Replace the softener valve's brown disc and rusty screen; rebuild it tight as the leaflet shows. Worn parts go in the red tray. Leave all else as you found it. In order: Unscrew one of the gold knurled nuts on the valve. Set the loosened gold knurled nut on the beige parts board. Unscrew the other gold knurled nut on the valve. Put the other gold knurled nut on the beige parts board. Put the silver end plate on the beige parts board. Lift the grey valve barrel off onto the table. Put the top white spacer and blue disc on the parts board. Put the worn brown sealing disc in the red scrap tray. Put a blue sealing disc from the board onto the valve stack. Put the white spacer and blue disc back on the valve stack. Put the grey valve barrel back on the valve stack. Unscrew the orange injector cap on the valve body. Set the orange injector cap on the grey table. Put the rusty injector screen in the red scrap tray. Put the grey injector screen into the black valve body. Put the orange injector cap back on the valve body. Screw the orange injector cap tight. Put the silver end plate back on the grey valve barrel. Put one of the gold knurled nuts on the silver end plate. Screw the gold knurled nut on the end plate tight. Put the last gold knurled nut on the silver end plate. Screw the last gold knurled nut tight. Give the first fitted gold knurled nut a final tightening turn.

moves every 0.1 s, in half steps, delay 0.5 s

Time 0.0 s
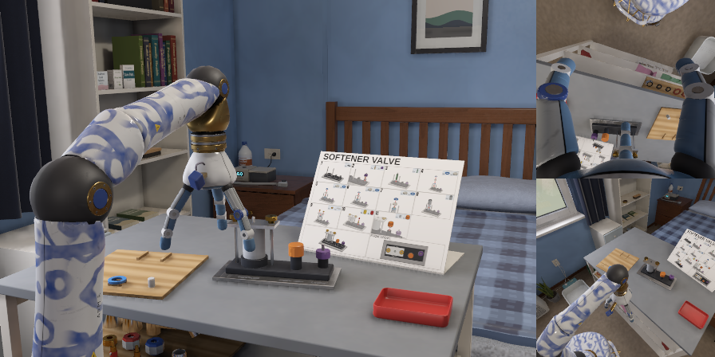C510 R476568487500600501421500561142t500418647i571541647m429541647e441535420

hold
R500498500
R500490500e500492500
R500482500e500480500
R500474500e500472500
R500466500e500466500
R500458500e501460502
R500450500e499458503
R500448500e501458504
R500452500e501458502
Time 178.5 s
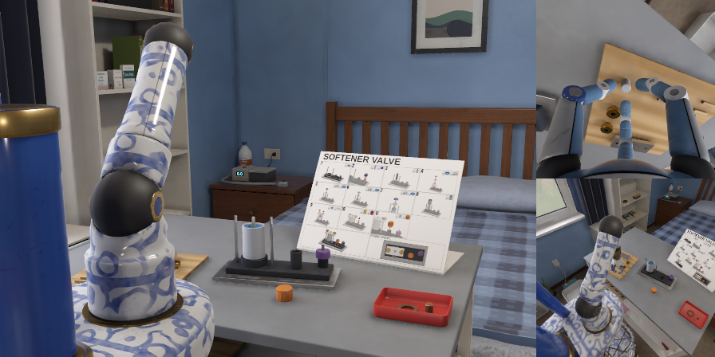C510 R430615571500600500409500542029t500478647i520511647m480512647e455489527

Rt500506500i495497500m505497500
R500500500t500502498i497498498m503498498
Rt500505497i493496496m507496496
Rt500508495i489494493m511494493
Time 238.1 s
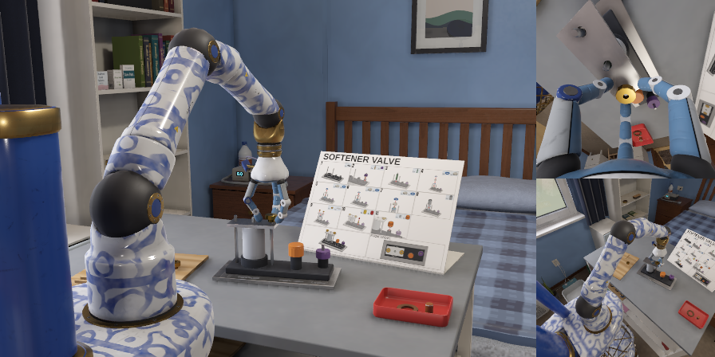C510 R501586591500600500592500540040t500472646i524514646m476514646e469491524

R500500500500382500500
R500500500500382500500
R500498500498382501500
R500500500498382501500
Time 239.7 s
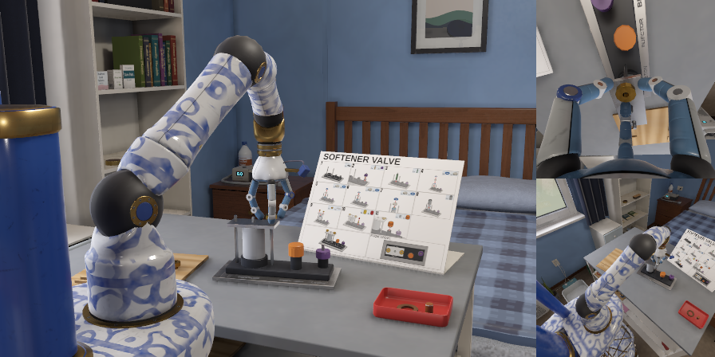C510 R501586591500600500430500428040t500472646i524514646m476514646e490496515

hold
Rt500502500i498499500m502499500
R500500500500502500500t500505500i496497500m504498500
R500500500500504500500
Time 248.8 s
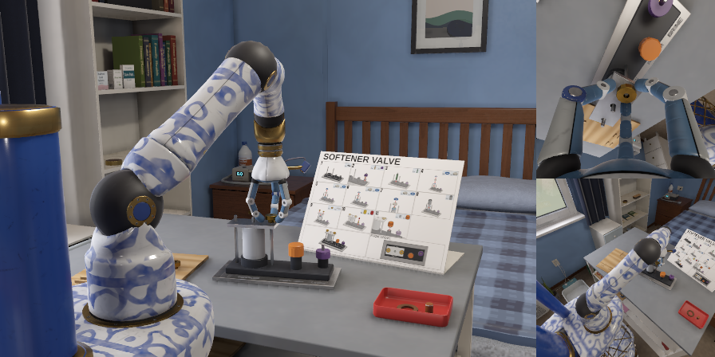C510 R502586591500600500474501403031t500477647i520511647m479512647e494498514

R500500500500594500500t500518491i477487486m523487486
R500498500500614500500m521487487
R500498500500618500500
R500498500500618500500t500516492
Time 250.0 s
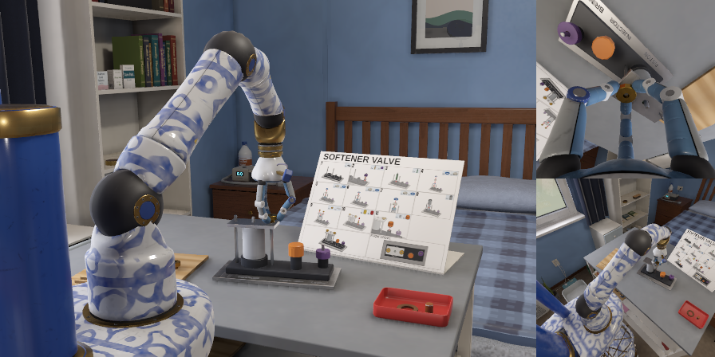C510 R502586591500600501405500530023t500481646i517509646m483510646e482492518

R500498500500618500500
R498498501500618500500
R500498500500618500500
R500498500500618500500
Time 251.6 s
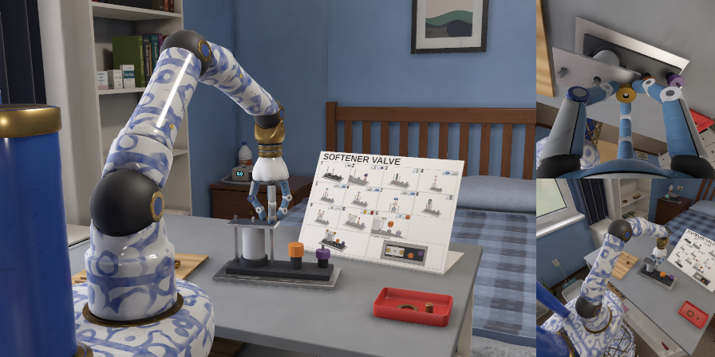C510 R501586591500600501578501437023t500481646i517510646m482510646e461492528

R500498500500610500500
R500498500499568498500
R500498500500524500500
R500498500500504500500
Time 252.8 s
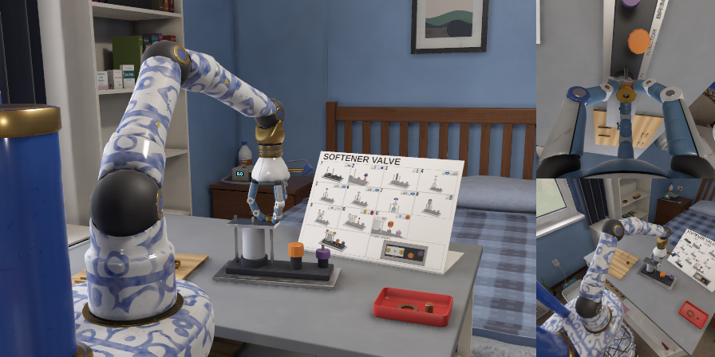C510 R501586591500600501441500419023t500481646i517510646m483510646e452496533

R500498500498386501500t500494500i505502500m495503500
R500498500500382500500t500493500i506503500m495503500
R500500500500382500500t500495500i504502500
R500500500500382500500
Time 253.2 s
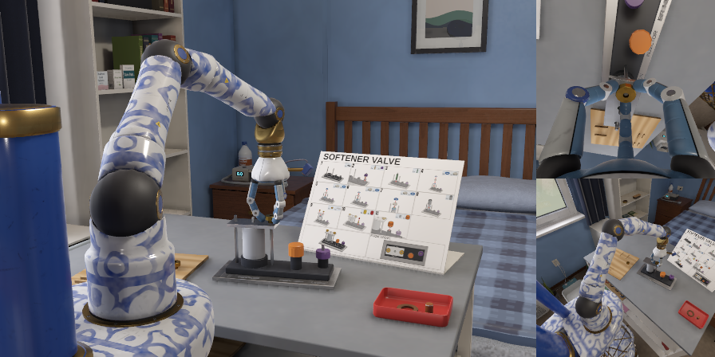C510 R501586591500600501451501413028t500479647i519511647m481511647e453495532

R500500500500380500500
R502498499500382500500
R502498499501382502500
R500500500500382503500
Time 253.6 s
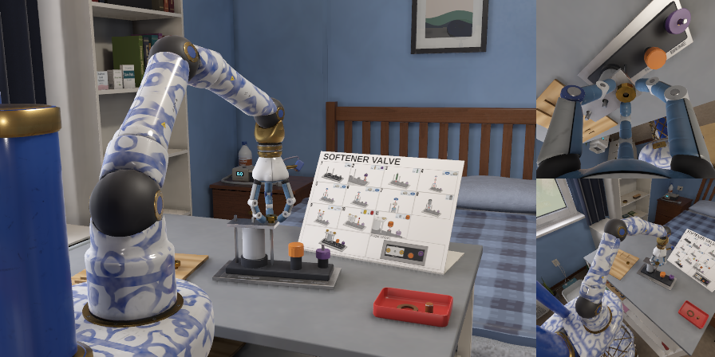C510 R501586591500600501532500405038t500473647i523513646m477513646e458493529

R500500500498382501500
R500500500500382500500
R502500499500382500500
R502498499500382500500
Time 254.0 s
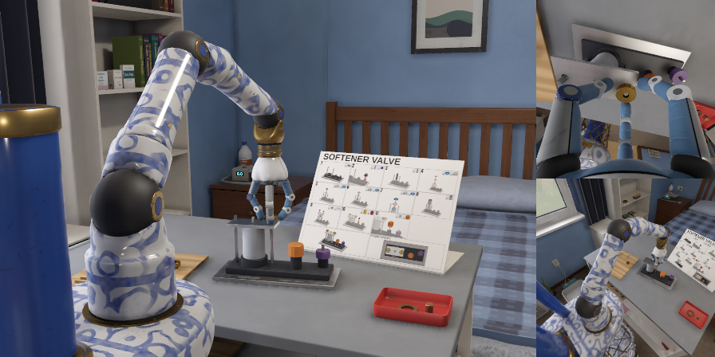C510 R501586591501600501594500465041t500472646i524514646m476514646e464491526

R500498500500382500500
R500500500500384500500
R500500500498384501500
R500500500498382501500
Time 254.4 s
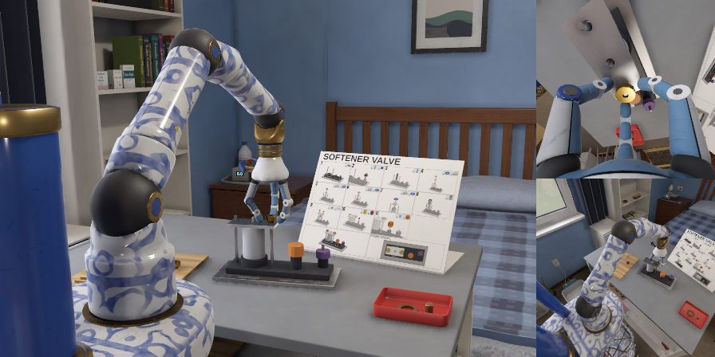C510 R501586591500600500587500550041t500472646i524514646m476514646e469491524

R500500500500382500500
R500500500500382500500
R500500500500382500500
R500500500500382500500
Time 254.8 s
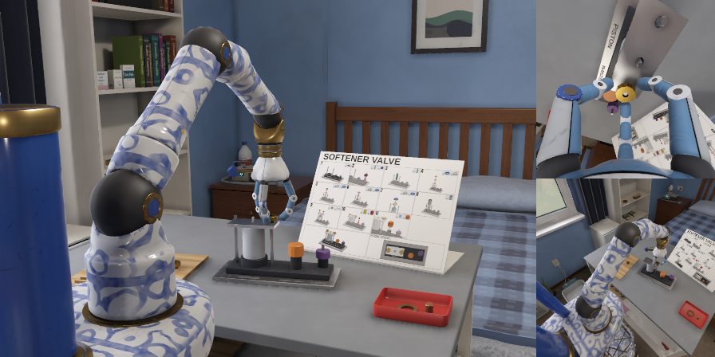C510 R501586591501600500517499599041t500472646i524514646m476514646e475491521

R499500498500382500500
R502500499500382500500
R502500499498382501500
R500500500498382501500
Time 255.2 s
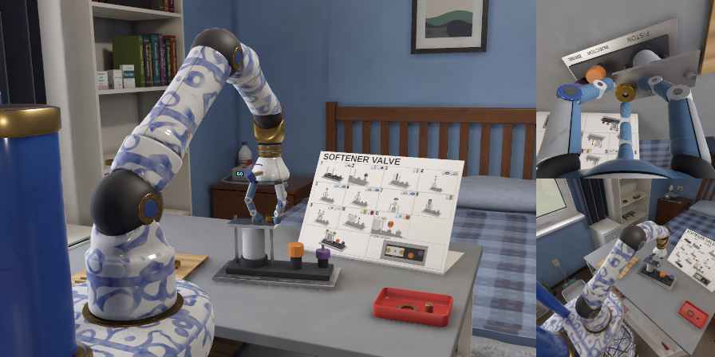C510 R501586591501600500435500576041t500472646i524514646m476514646e480492519

R500498500500384500500
R500498500501382502500
R500500500501382502500
R500500500500390500500
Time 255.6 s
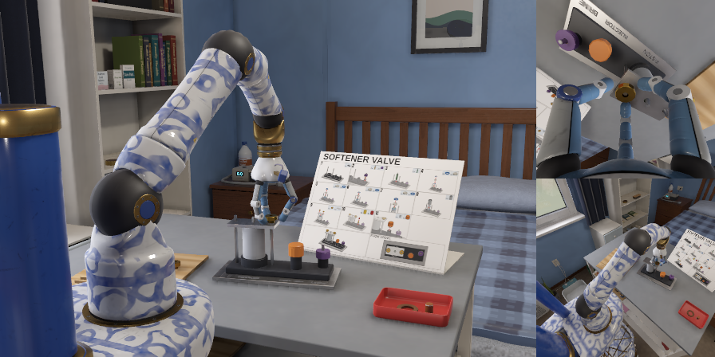C510 R501586591501600500400501509041t500472646i524514646m476514646e484493517

R499500498500430500500
hold
hold
R500500500500500500500
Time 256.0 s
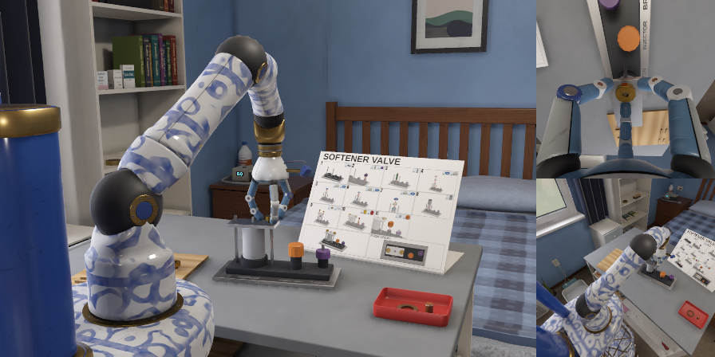C510 R501586591500600500430500429041t500472646i524514646m476514646e490496515

hold
hold
R501500502500502500500t500502500i498499500m501499500
Rt500504500i496498500m503498500
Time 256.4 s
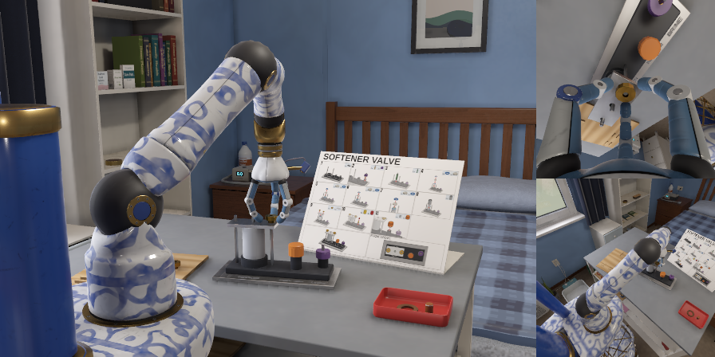C510 R501586591500600500476500403041t500472646i524514646m476514646e494498514

R498500501502504499500
Rt500504500i496498500m503498500
R500498500500504500500t500504500i496498500m503498500
Rt500504500i496498500m503498500
R500500500500506500500t500504500i496498500m503498500
R500500500500516500500t500504500i501500500m504498500
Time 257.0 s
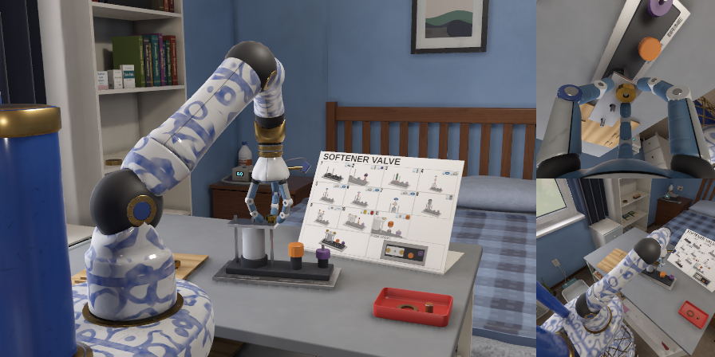C510 R502586591500600500475500403036t500474646i522513646m477513646e493498514

R500500500500552500500t500503499i495497498m504498499
R500500500500588500500t500512494i483491491m515491492
R500500497500606500500t500519489i472485482m524486484
R500500500500610500500t500521488i470485480m526484482
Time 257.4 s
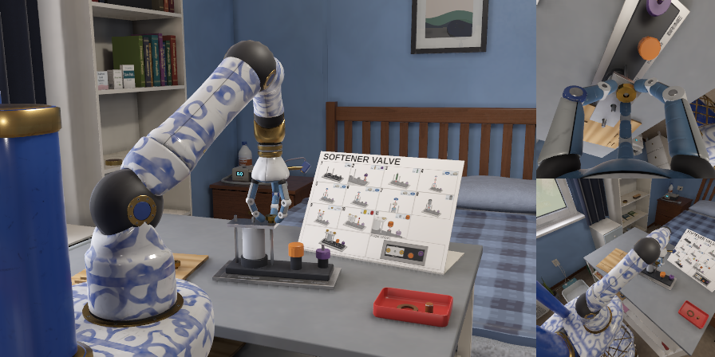C510 R502586591500600500472500404029t500478646i519511647m480511646e493498514

R500498500500612500500i471486482
R499498498500612500500
R499498498500612500500m524484483
R500498500500612500500
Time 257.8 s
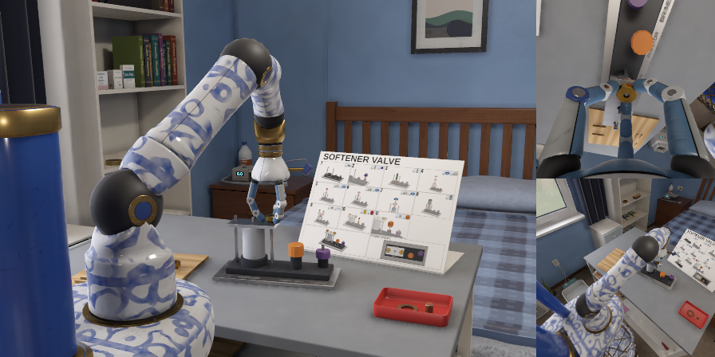C510 R502586591500600500432500427024t500481646i518509646m483511646e490495516

R500498500500612500500
R500498500500612500500
R499498498500610500500
R499498498500610500500
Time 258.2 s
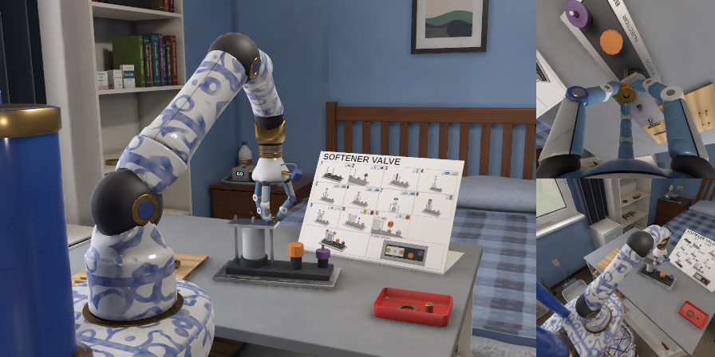C510 R502587591500600500400500501023t500482645i518509646m483511645e484493518

R500498500500612500500
R500498500500612500500
R498498501500610500500
R498498501500612500500
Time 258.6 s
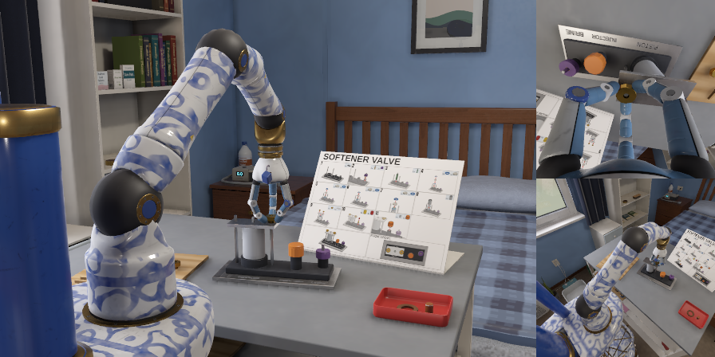C510 R501587591500600500433500574023t500482645i517509646m483510645e479491520

R498498501500612500500
R500498500500610500500
R500498500500610500500
R500498500499612498500
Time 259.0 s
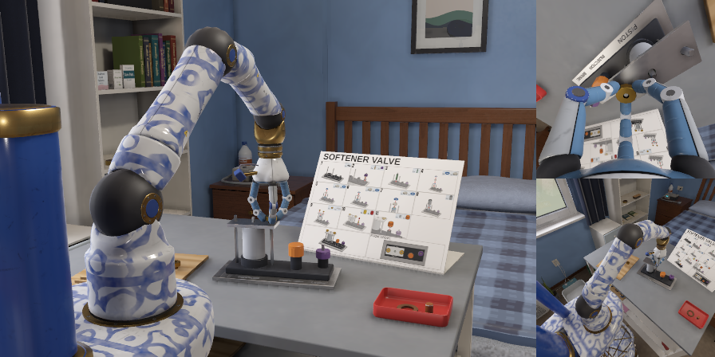C510 R501587591500600501510499600023t500482645i517509646m483510645e473491522

R500498500499612498500
R500498500500610500500i472487482m525484483
R500498500500610500500
R500498500500610500500
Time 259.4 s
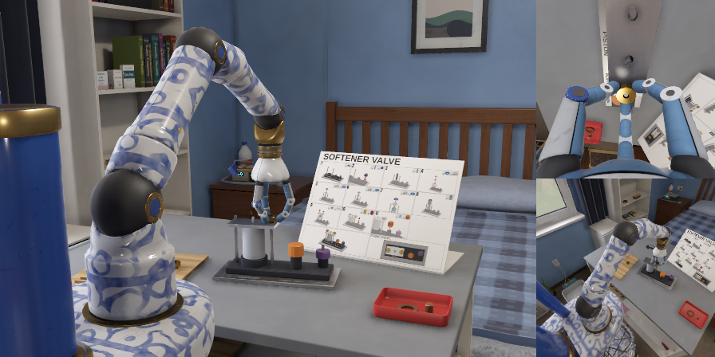C510 R501587591500600501580500560023t500482645i517509646m483510645e468491524

R500498500500612500500
R500498500500612500500
R500498500499610498500
R500498500499604498500
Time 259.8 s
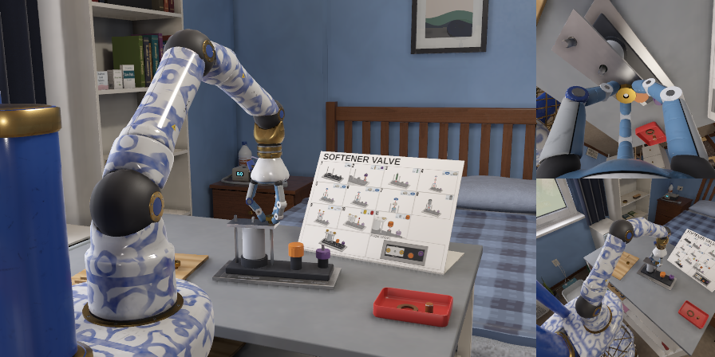C510 R501587591500600500598500482023t500482645i517510646m482510645e463492527

R500498500500566500500
hold
Rt500517491i475488484m523486485
Rt500513494i480491489m518489490
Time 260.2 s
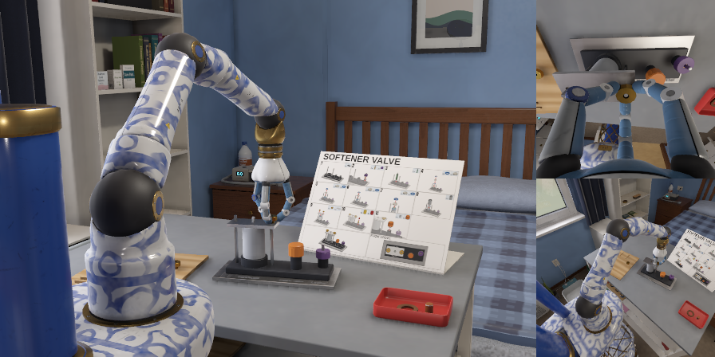C510 R501587591500600501553501415023t500482645i517510646m482510645e458493530

Rt500510495i484493492m514492493
Rt500504499i494497498m505497498
Rt500499500i501500500m500500499
R499498498500498500500m499500500
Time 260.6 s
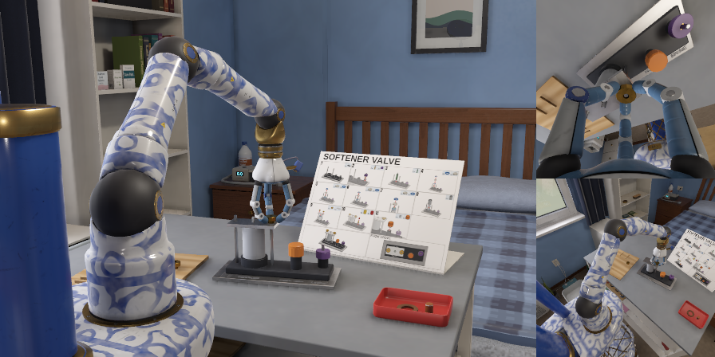C510 R501587591500600500516501401023t500482645i517510646m482510645e456494531

Rt500498499i501501499m499500499
Ri501501500m499501500
R500496500t500494500i505503500m495503500
R500482500500502500500t500489501i510506500m491506501
R496468501500500500500i509505500m492505501
R472462503500488500500t500493501
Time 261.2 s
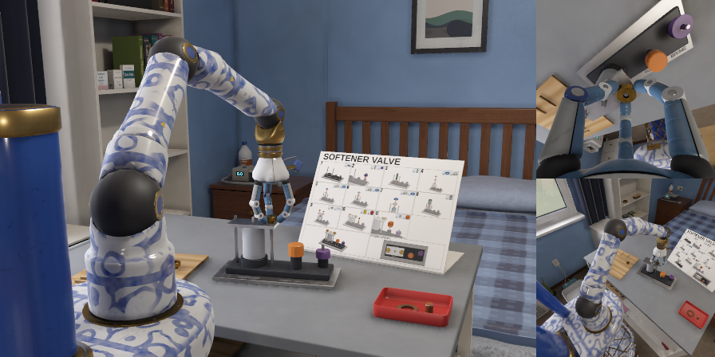C510 R501587591500600500517501401027t500479646i519511647m480511646e456494531

R447464510500470500500i502501500
R424476513500444500500
R409490516500420500500t500499500
R404498516500402500500
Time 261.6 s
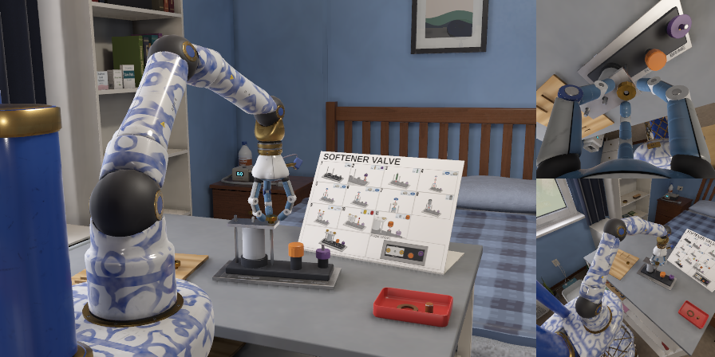C510 R501583592500600501517501401045t500470646i527515646m474515646e456493530

R405502517500392500500
R404508516500388500500
R407516516500388500500
R414532516498388501500
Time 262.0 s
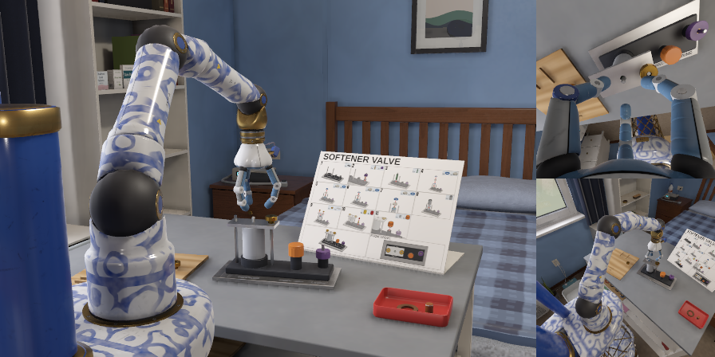C510 R486578594500600501553501415050t500467647i529517646m472516647e450488526

R423552514498386501500
R433566514500386500500
R440576511500388500500
R446580509501388502500
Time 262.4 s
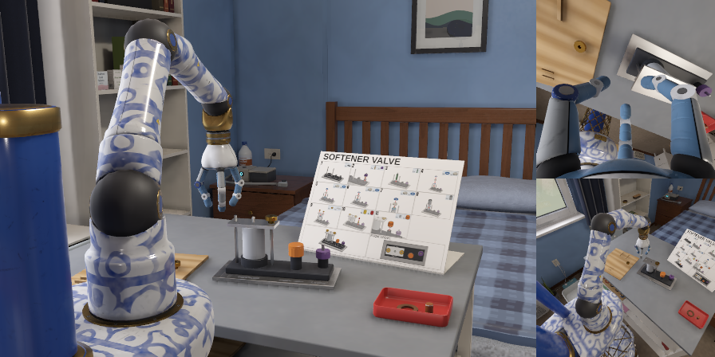C510 R465580598501600501598500482051t500467647i529517646m472516647e446486524

R449580509501388502500
R453570508501396502500
R459560506501410502500
R471542505501436502500
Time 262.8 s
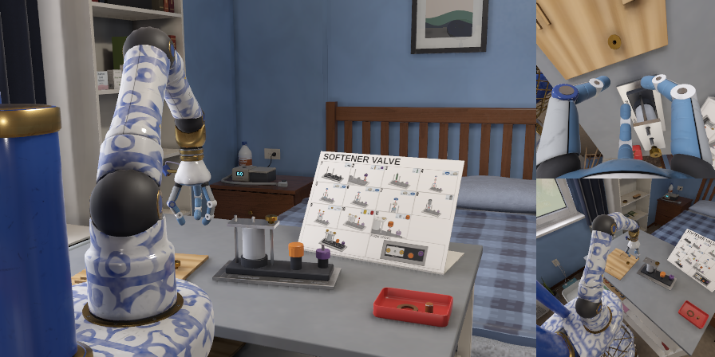C510 R450593601501600500579499562051t500467647i529517646m472516647e446492530

R482526503500462500500
R491512502500482500500
hold
hold
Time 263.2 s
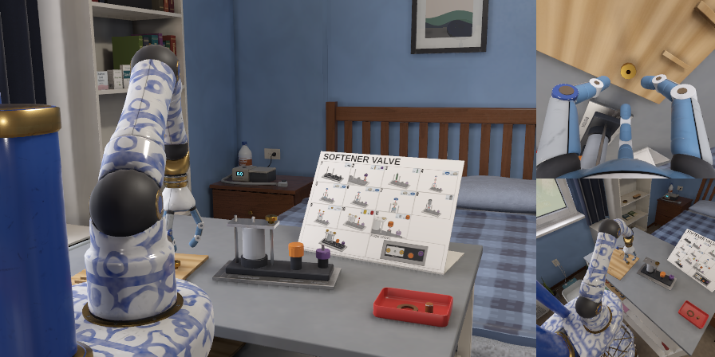C510 R441607602500600500521499598051t500467647i529517646m472516647e447498535

hold
hold
R506514498500500500500t500505500i496498500m504498500
R508528497
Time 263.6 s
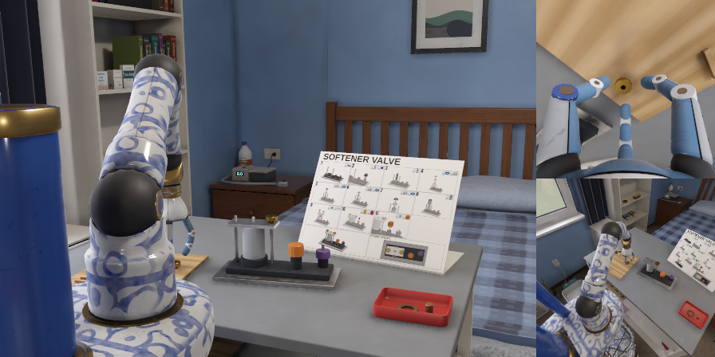C510 R437612603500600500496500600051t500467647i529517646m472516647e447502538

R506530498t500505500i496498500m504498500
R502522499t500505500i496498500m504498500
R502514499t500505500i496498500m504498500
Rt500505500i496498500m504497500
Rt500505500i496498500m504497500
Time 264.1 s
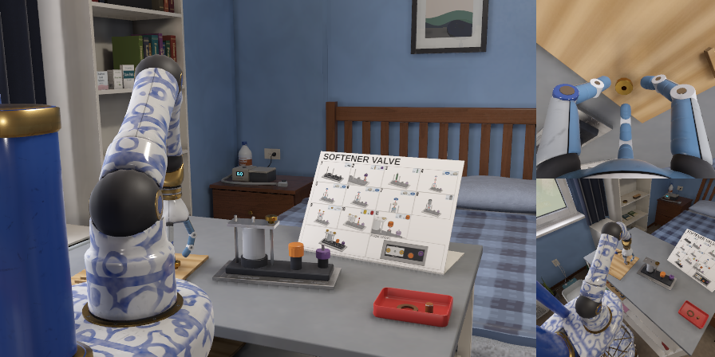C510 R438615603500600500496500600045t500470647i527515646m474515647e448503539

Rt500505500i496498500m504497500
R499500498t500505500i496498500m504498500
Rt500503500i496497500m504498500
R500500500t500503498i497497498m504498498
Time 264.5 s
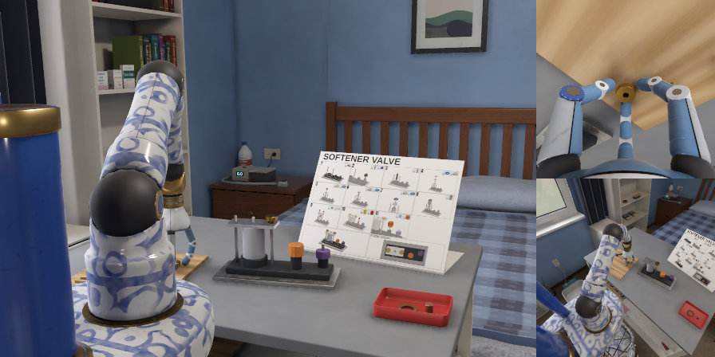C510 R439619603500600500496500600036t500475647i523513646m478513647e448505540

Rt500509495i489493494m513493493
Rt500516492i481489489m520489488
Rt500517492i479488488m521488488
R500490500
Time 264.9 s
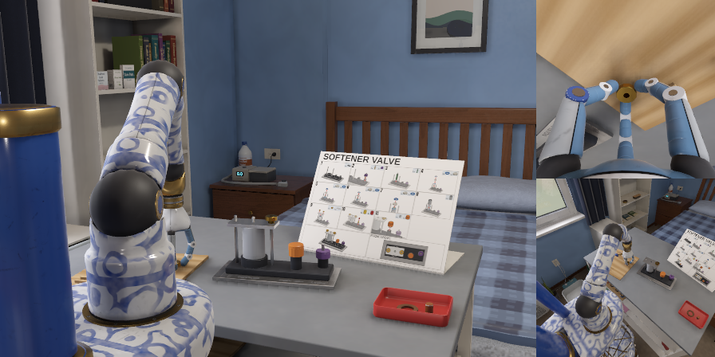C510 R439619602500600501496499600027t500480647i519512647m481511647e448505540

R502474499500498500500m519488489
R507458500500486500500i479489488
R516446498500468500500
R523442497500444500500
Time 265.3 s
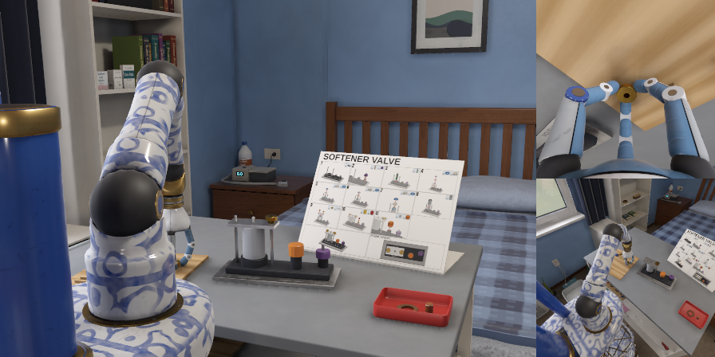C510 R439619603500600500496500600024t500481646i519511646m483510646e448505540

R528442497500418500500
R532444496500400500500
R535444496499392498500
R536446495499388498500
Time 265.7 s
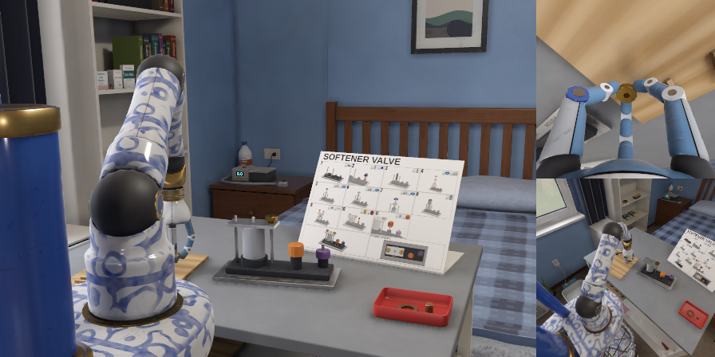C510 R440611602500600501484499599024t500481646i519510646m484510646e450501537

R536448495498386501500
R539448495498386501500i478490488m518487489
R542448496500386500500
R544454494500388500500
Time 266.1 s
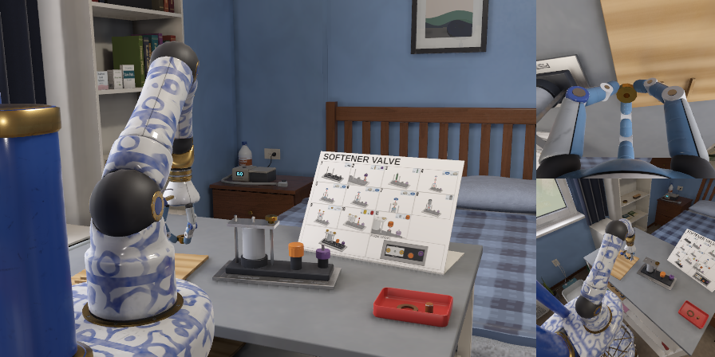C510 R446600602500600501432499573024t500481646i519510646m484510646e456496533

R548460494500386500500
R554468494499386498500
R558478493499388498500
R561490491500392500500
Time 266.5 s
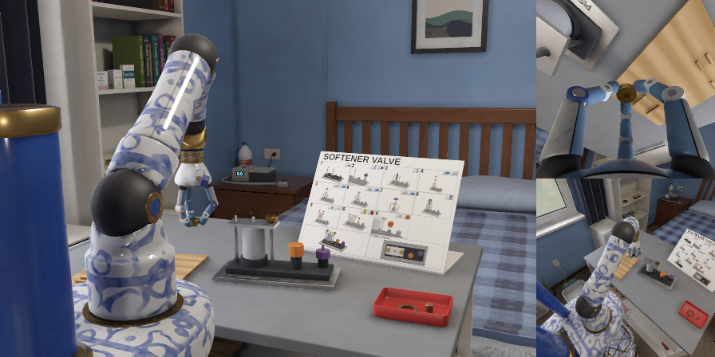C510 R455588600500600501401500487024t500481646i518511646m483510646e469493526

R562500493500400500500
R554504494500420500500
R539504495500446500500i480488488
R524502495500470500500
